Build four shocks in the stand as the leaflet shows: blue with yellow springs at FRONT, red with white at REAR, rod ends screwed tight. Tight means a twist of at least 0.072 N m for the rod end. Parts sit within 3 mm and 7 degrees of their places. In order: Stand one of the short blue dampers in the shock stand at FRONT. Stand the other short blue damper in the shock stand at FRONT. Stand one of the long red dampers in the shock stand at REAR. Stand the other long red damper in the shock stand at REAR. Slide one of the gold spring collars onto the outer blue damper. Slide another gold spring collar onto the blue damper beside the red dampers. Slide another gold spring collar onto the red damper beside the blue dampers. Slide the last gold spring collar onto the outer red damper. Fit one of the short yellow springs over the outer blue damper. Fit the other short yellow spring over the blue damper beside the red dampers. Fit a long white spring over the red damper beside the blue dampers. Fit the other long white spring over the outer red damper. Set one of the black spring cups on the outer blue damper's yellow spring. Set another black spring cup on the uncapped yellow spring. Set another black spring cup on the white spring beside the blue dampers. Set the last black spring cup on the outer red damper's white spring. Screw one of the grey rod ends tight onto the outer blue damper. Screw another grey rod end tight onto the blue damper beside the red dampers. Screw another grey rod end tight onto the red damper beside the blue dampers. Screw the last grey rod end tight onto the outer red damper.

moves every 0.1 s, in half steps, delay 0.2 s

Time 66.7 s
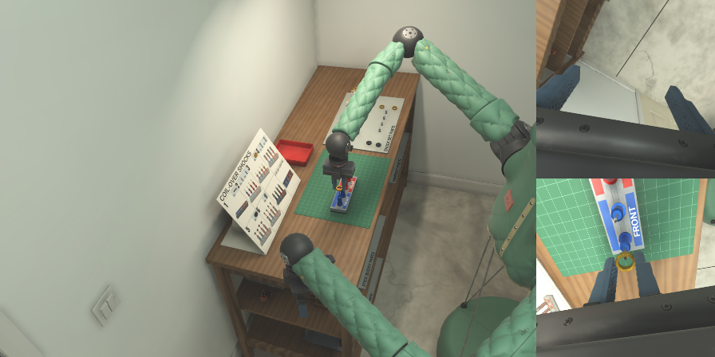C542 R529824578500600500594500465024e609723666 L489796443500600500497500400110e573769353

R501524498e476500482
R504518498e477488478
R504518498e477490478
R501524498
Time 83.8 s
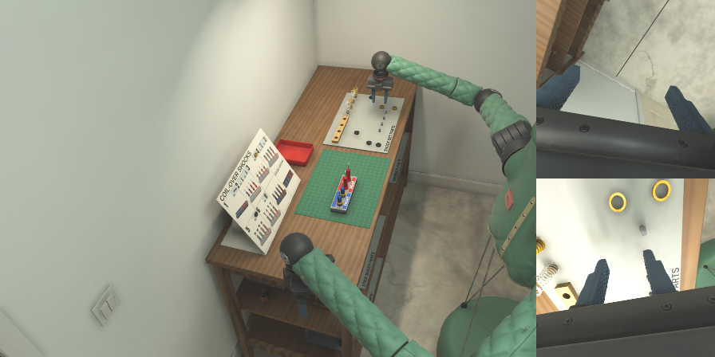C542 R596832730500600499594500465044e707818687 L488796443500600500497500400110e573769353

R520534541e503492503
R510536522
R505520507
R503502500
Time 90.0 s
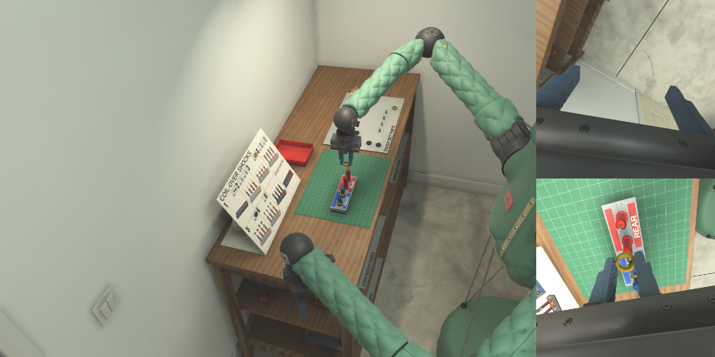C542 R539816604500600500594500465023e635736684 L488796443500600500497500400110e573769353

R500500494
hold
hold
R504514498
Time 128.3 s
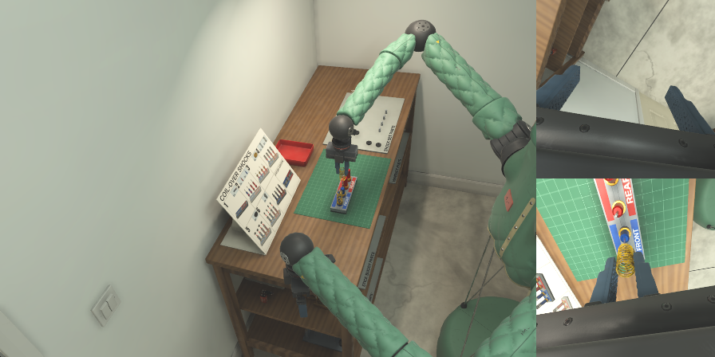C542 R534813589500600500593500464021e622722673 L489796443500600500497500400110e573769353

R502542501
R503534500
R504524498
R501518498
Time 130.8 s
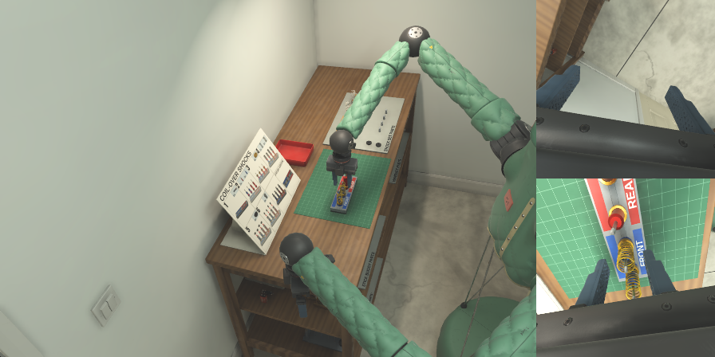C542 R534829590500600500593500464044e618726673 L488796443500600500497500400110e573769353

R516460580e552526534
R519478592e555538537
R517490597e552542534
R518498599e552544531
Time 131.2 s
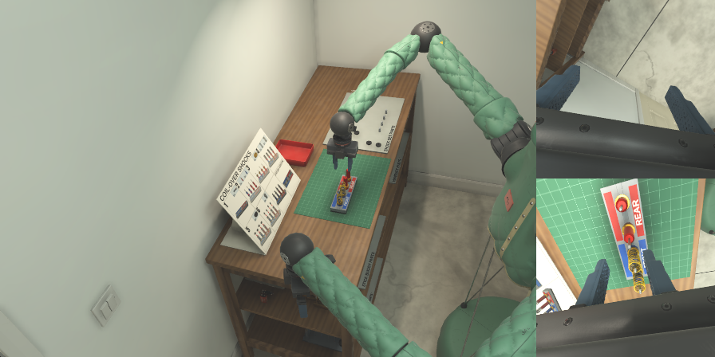C542 R536816602500600500593500464044e631728680 L489796443500600500497500400110e573769353

R519502601e552546529
R521504605e550556527
R521502605
R520504609
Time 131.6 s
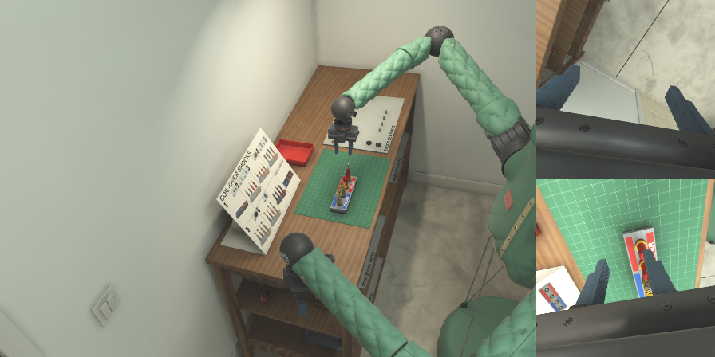C542 R539816624500600499593500464044e647739689 L488796443500600500497500400110e573769353

R518504608
R520502606
R521502605
R521504608
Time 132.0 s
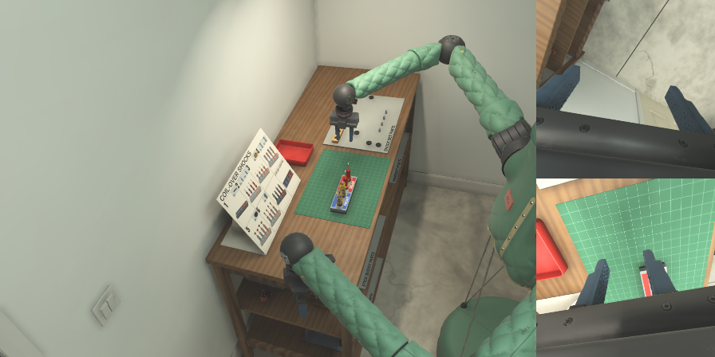C542 R543817648500600499593500464044e662754695 L489796443500600500497500400110e573769353

R520502606
R518502608
R520502606
R520502606
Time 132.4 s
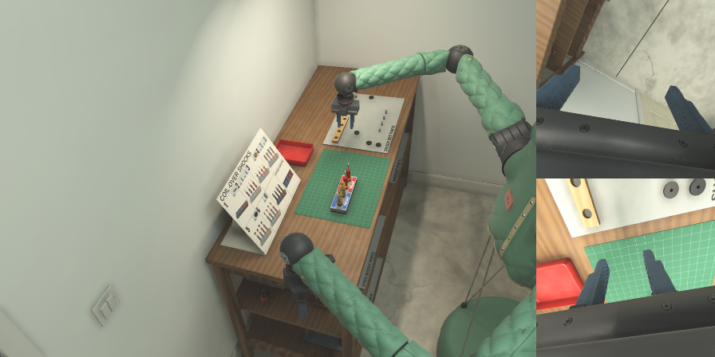C542 R547819672500600499593500464044e672768697 L489796443500600500497500400110e573769353

R521500608
R520500606
R520500606
R518500599
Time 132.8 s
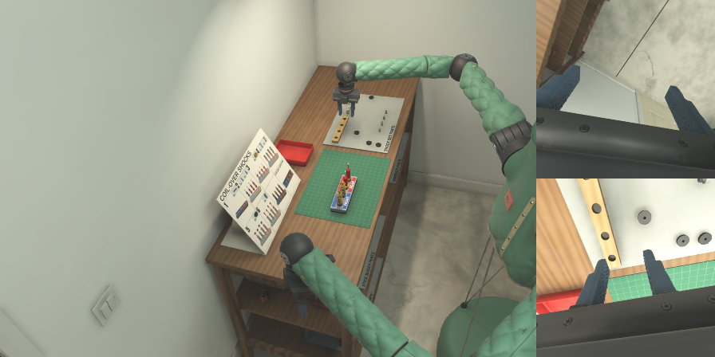C542 R551820696500600499593500464044e678779698 L488796443500600500497500400110e573769353

R516500590e492474503
R515500578
R514502567
R512506563
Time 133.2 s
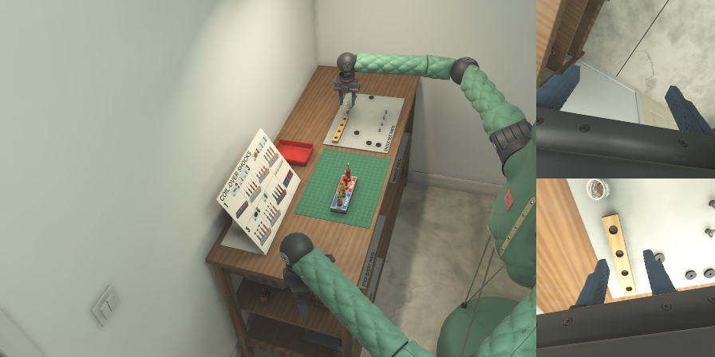C542 R555822716500600499593500464044e680781697 L488796443500600500497500400110e573769353

R512514560
R509524545
R506526526
R505516510
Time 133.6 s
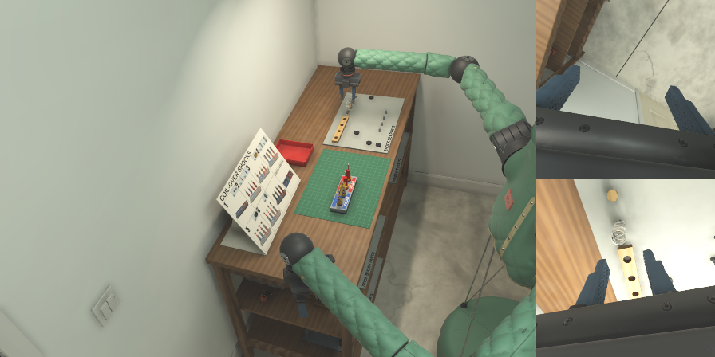C542 R557825733500600499593500464044e679780698 L488796443500600500497500400110e573769353

hold
hold
hold
hold
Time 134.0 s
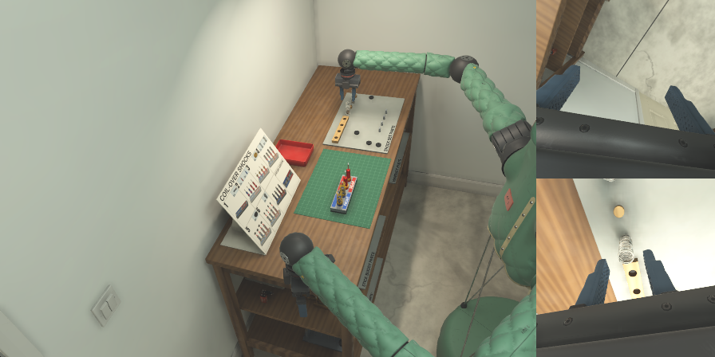C542 R558829737500600499593500464044e679780698 L488796443500600500497500400110e573769353

hold
hold
R504494495
hold
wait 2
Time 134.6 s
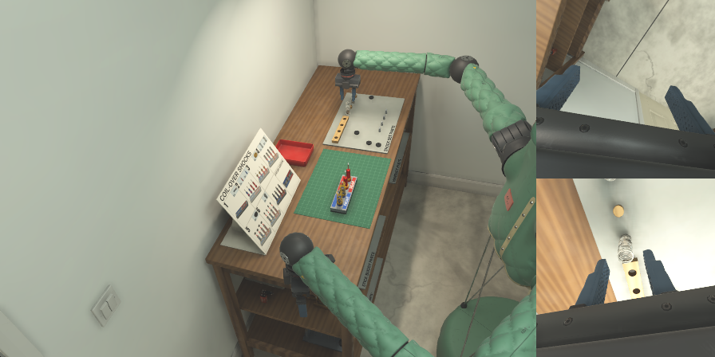C542 R558829737500600500593500464044e679780698 L488796443500600500497500400110e573769353

R503508497
R504520498
R504526498
R503528497
R503522497
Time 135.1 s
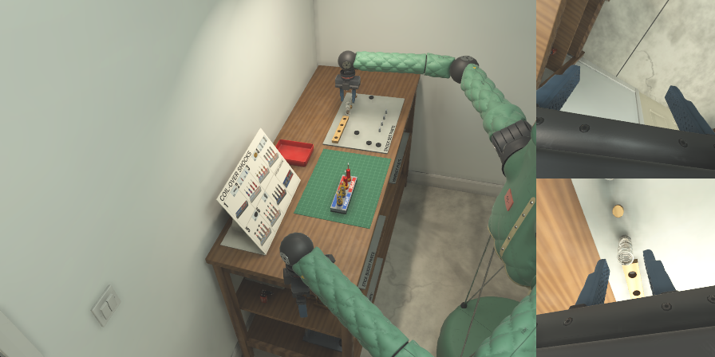C542 R558832737500600500593500464044e679780698 L488796443500600500497500400110e573769353

R503512497
hold
R504498498
R504496498500500500460
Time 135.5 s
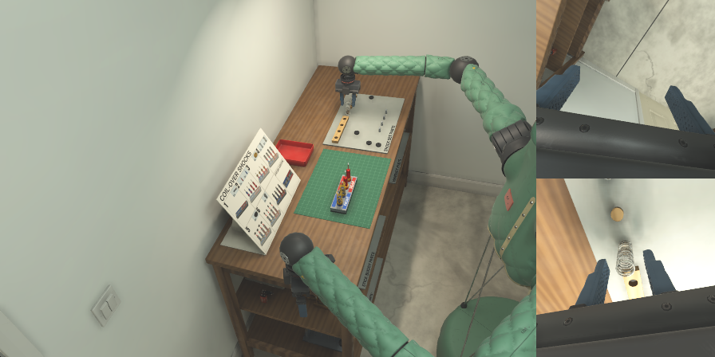C542 R558837737500600500593500464044e679780698 L488796443500600500497500400110e573769353

R503496497500500500460
R503494497500498500460
R503494497500498500462
hold
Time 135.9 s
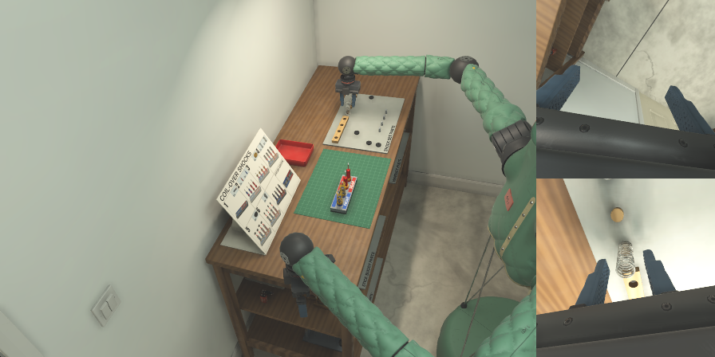C542 R558838737500600500593500464038e679780698 L489796443500600500497500400110e573769353

hold
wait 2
R504476498
R504458495
R501448483
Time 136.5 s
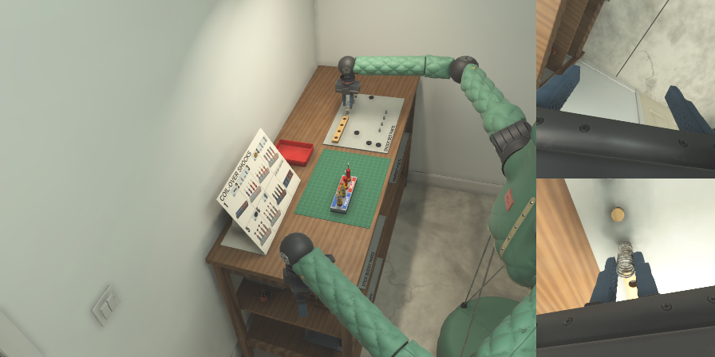C542 R558837737500600499594500465021e679780698 L488796443500600500497500400110e573769353

R499448470
R497458458
R494470445
R494478437500500500500
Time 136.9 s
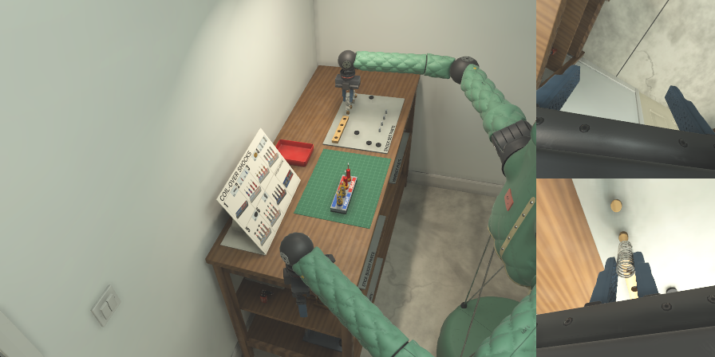C542 R558828734500600500594500465021e679781697 L489796443500600500497500400110e573769353

R493480431
R491478416
R489476402
R489476396
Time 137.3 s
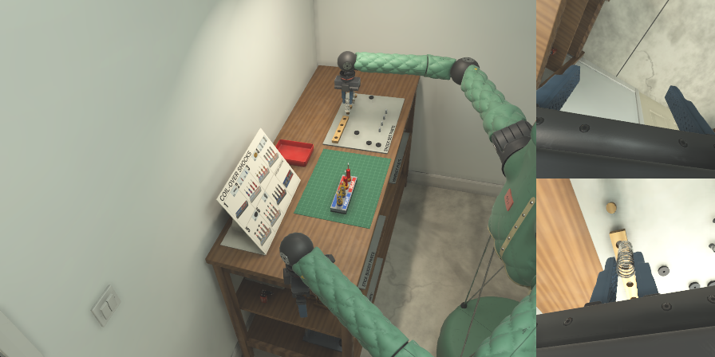C542 R556823721500600500594500465021e680782697 L488796443500600500497500400110e573769353

R487476392
R487476392
R486476390
R486474390
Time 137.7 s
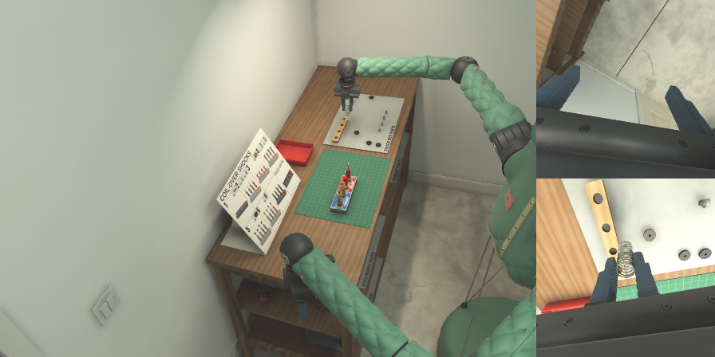C542 R552819699500600500594500465021e679780698 L488796443500600500497500400110e573769353

R487474392e459432499
R489476393
R487476386
R486474388
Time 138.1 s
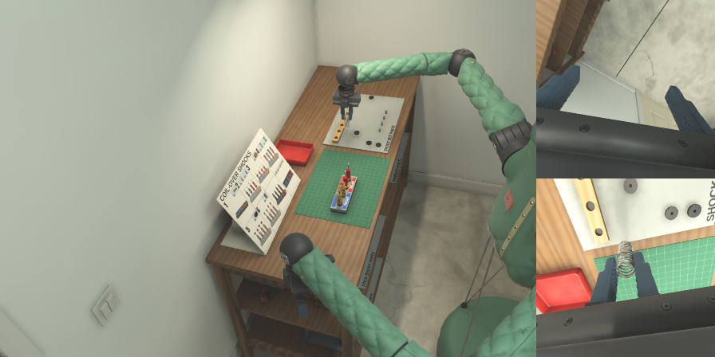C542 R549814676500600501594500465021e674770698 L488796443500600500497500400110e573769353

R484476392
R486474390e439420482
R486474393e434426478
R487474392e431422473
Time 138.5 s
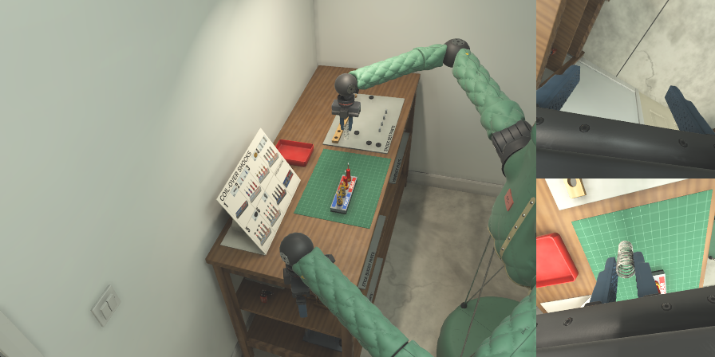C542 R545810651500600500594500465021e665756696 L488796443500600500497500400110e573769353

R486474396e429424469
R488476403e429430466
R489478412e435436465
R491482424e441450468
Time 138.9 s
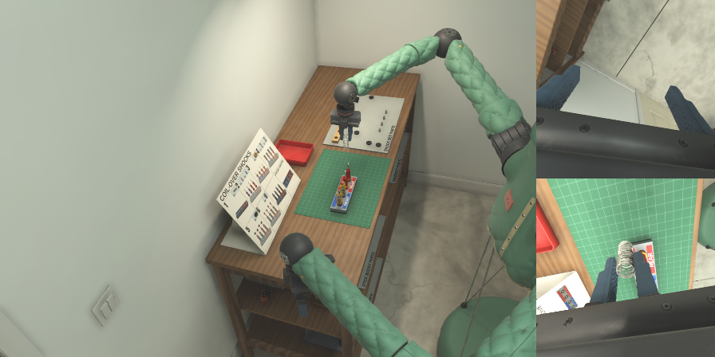C542 R542805629500600500594500465021e653741691 L488796443500600500497500400110e573769353

R492488433
R492494438
R494500439
R496512452
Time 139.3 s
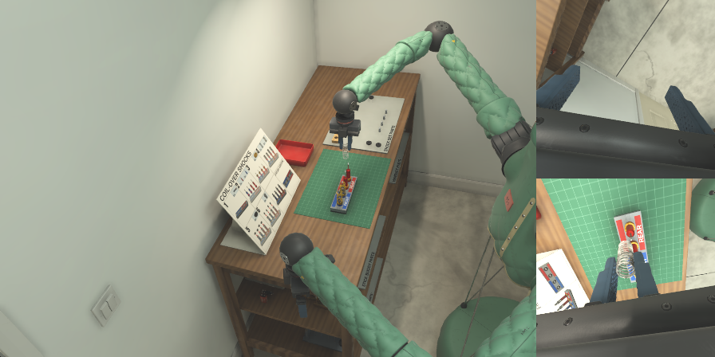C542 R540802611500600500594500465021e642730685 L488796443500600500497500400110e573769353

R498520469
R499514486
hold
hold
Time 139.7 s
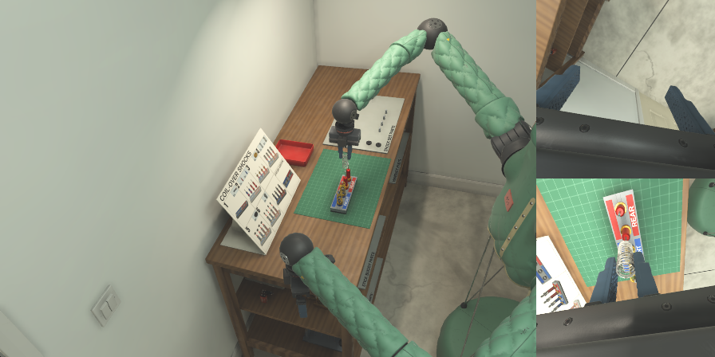C542 R538805601500600500594500465021e635725680 L488796443500600500497500400110e573769353

hold
hold
hold
hold
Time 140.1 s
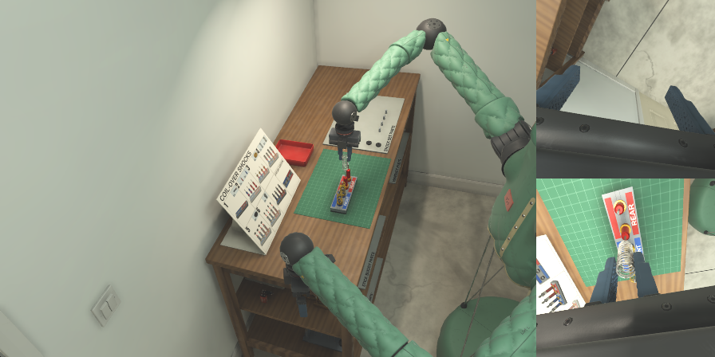C542 R538806601500600500594500465021e634725680 L489796443500600500497500400110e573769353

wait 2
R503514500
R503532500
R503542500e475512495
R503544497e473516495
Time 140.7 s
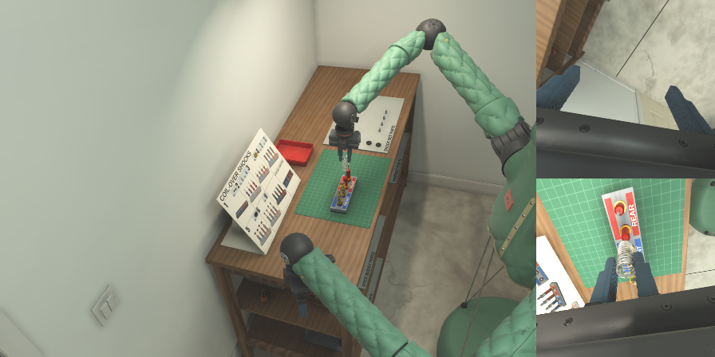C542 R538807601500600500594500465021e634725680 L489796443500600500497500400110e573769353

R504536498
R503522500
R503522497
R503526497
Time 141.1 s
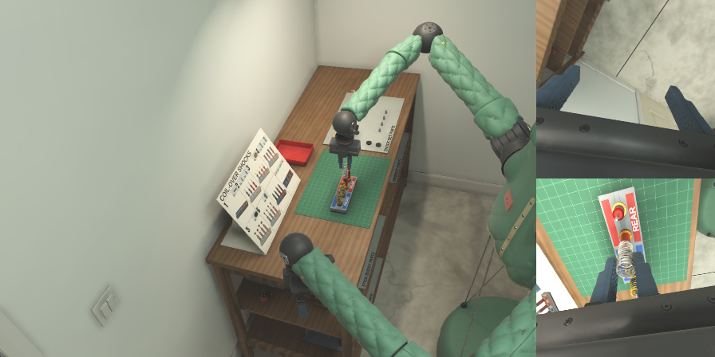C542 R538818601500600500594500465021e632728681 L488796443500600500497500400110e573769353

R501532498
R501536498
R503530500
R504520498
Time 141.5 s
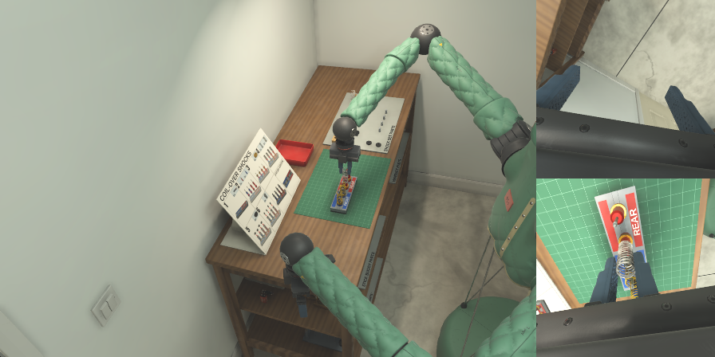C542 R538825601500600500594500465021e630730680 L488796443500600500497500400110e573769353

R504508498
hold
hold
hold
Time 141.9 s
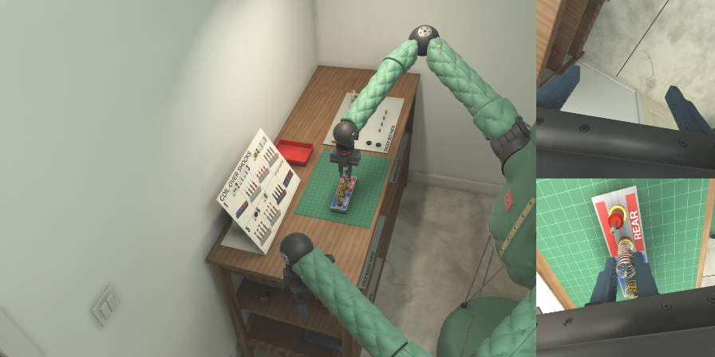C542 R538829601500600500594500465021e628731680 L489796443500600500497500400110e573769353

R501498498500500500523
hold
hold
hold
hold
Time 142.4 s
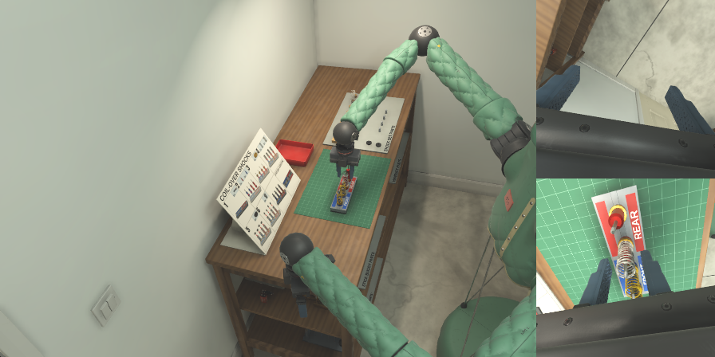C542 R538829601500600500594500465044e628731680 L488796443500600500497500400110e573769353

hold
R503478500
R505458507
R508448528e521504510
R512448550e534518519
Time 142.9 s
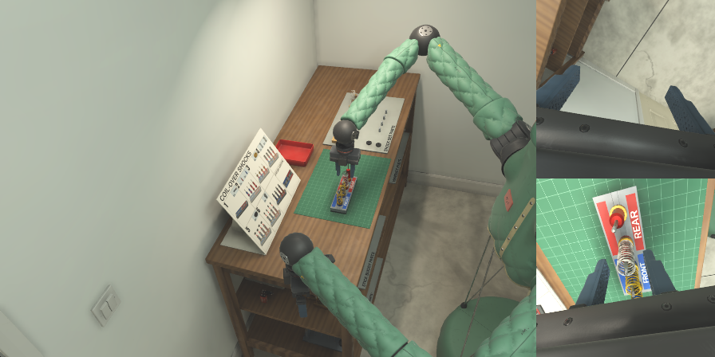C542 R538826601500600500594500465044e629730680 L488796443500600500497500400110e573769353

R515462568
R516478580
R516492582
R517496588
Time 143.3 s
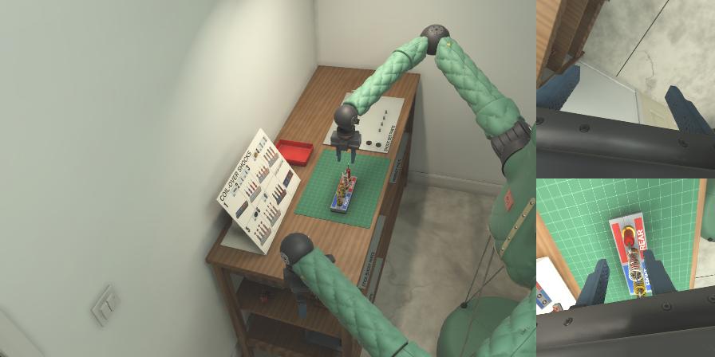C542 R541817614499600499594500465044e640734686 L489796443500600500497500400110e573769353

R520498593e549552523
R522500600e550558522
R522502603e548554518
R521502605e545558515
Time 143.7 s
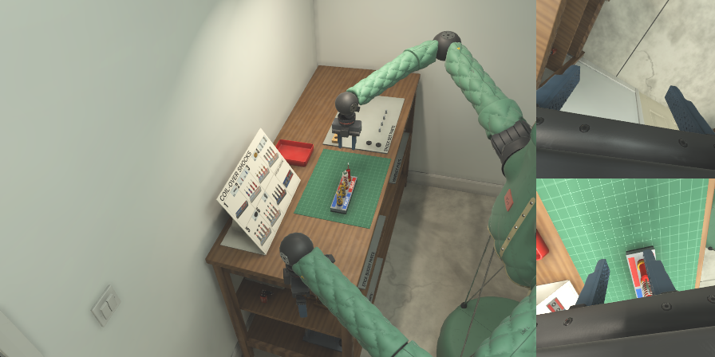C542 R544817634500600499594500465044e655746693 L488796443500600500497500400110e573769353

R522500606
R521500608
R521500605
R522500603
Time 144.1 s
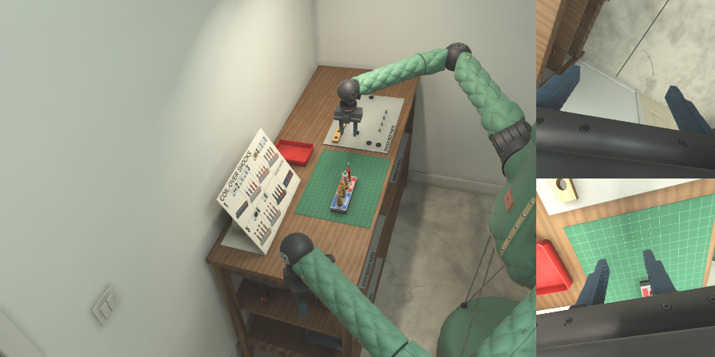C542 R549818658500600499594500465044e669763697 L489796443500600500497500400110e573769353

R522500603
R521500605
R522500606
R521498605
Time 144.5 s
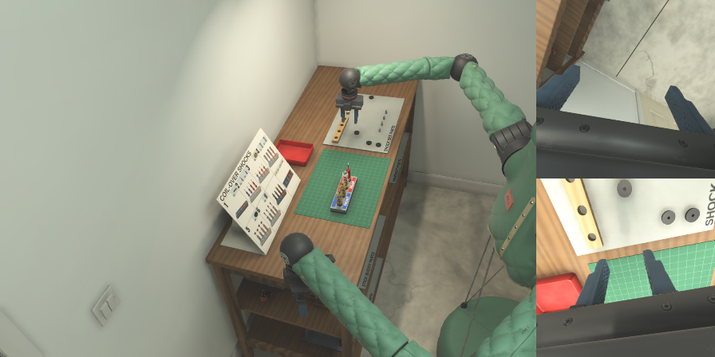C542 R553820682500600499594500465044e678777698 L489796443500600500497500400110e573769353

R521498605e504496501
R522500606e502488501
R521500605e494494500
R521496608503500500500e492490501
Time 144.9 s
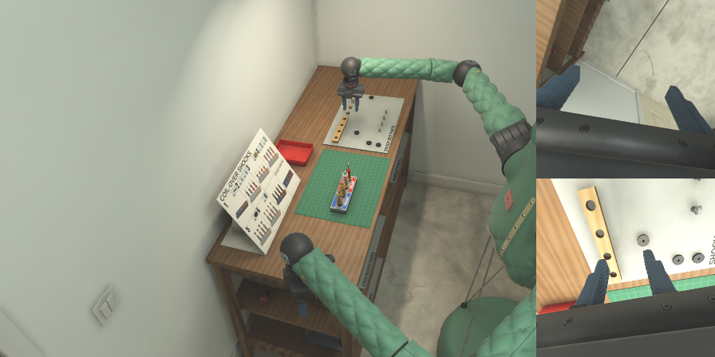C542 R558821705500600499594500465044e683785697 L489796443500600500497500400110e573769353

R521498608
R521500605
R519498595
R518498587
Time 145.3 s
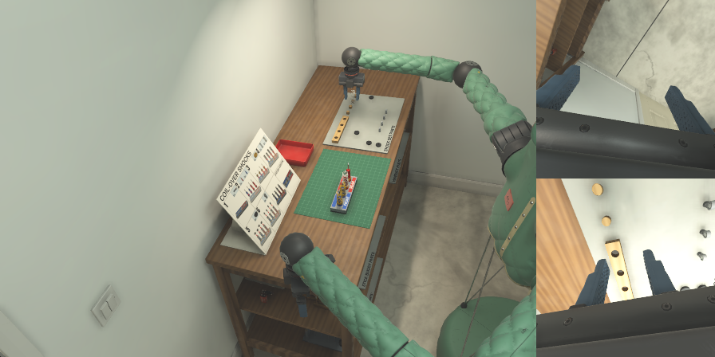C542 R562822729500600499594499465044e683786697 L489796443500600500497500400110e573769353

R516496574
R514498564
R513506561
R513514559
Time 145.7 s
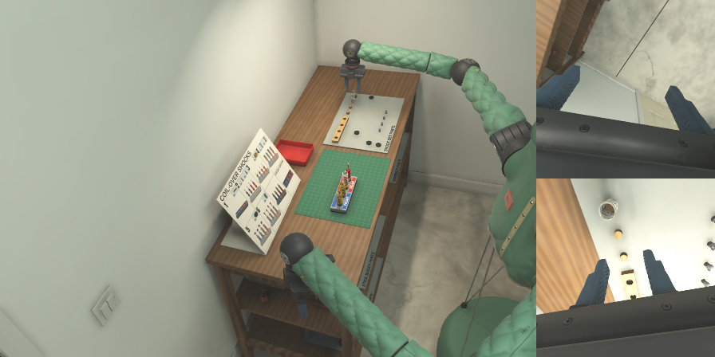C542 R565823748500600499594499465044e681783697 L488796443500600500497500400110e573769353

R510520543
R508526525
R505516510
hold
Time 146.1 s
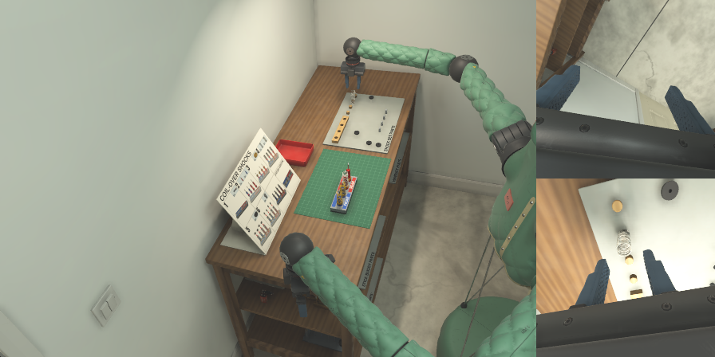C542 R567828759500600499594499465044e678779698 L488796443500600500497500400110e573769353

hold
R504506495
R504518495
R504526495
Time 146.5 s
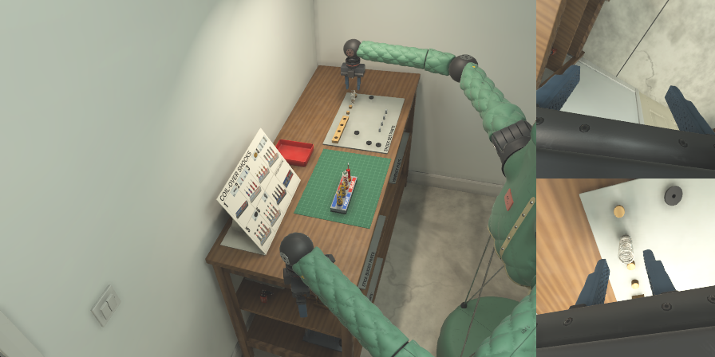C542 R567829760500600500594500465044e678778698 L488796443500600500497500400110e573769353

R503526497
R504520495
R504510495
hold
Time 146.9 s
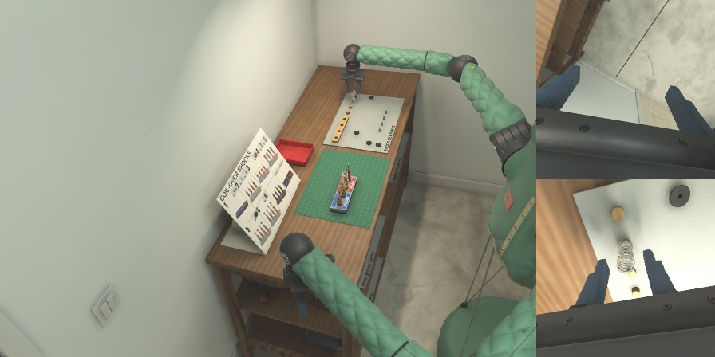C542 R567836760500600500594500465044e678779698 L488796443500600500497500400110e573769353

hold
R504496495500500500460
R504496495500500500460
R504496498500500500460
R504494498500500500460
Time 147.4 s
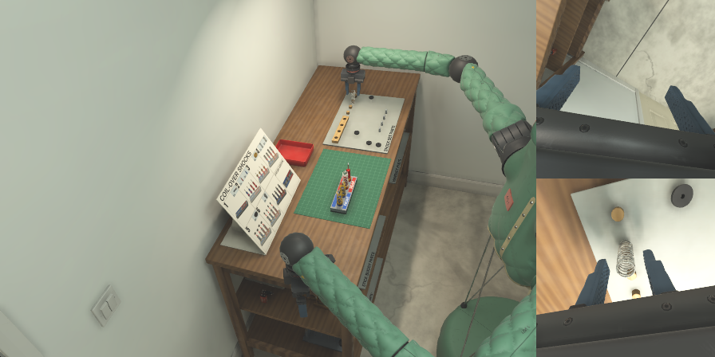C542 R567837760500600500594500465044e678779698 L489796443500600500497500400110e573769353

R504494495
hold
hold
hold
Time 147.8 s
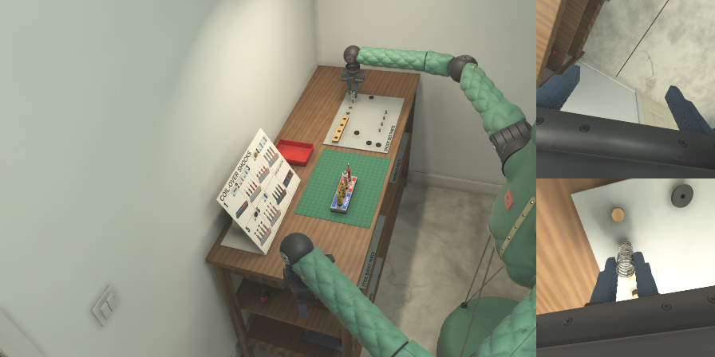C542 R567837760500600500594500465021e678779698 L488796443500600500497500400110e573769353

R504478495
R504458495
R502448486
R501450472
R497460458
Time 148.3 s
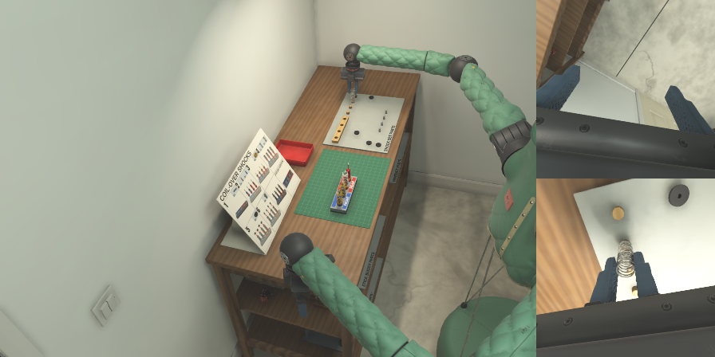C542 R567833760500600500594500465021e678779698 L488796443500600500497500400110e573769353

R495470448e500494500
R495480441e502490501
R493484434e503494500
R490484423
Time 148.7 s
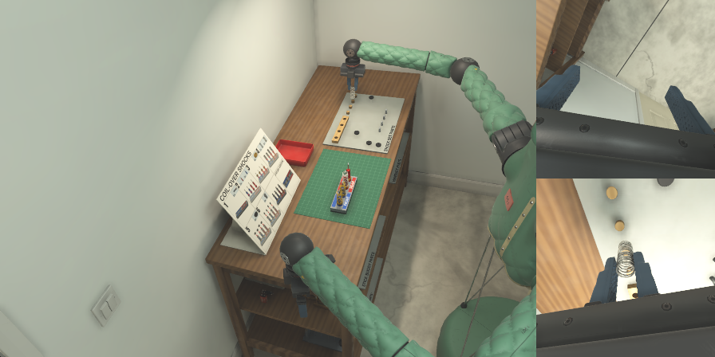C542 R566825752500600500594500465021e680782697 L488796443500600500497500400110e573769353

R486482409
R485480400
R485480395
R486480396
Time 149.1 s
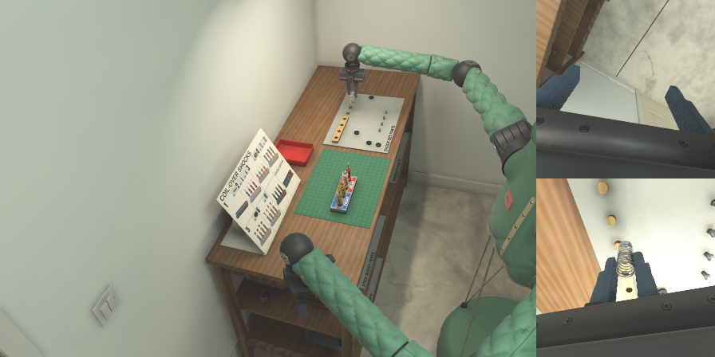C542 R563822736500600500594500465021e683786697 L488796443500600500497500400110e573769353

R486480396
R486480396e486466504
R485480398
R483480394
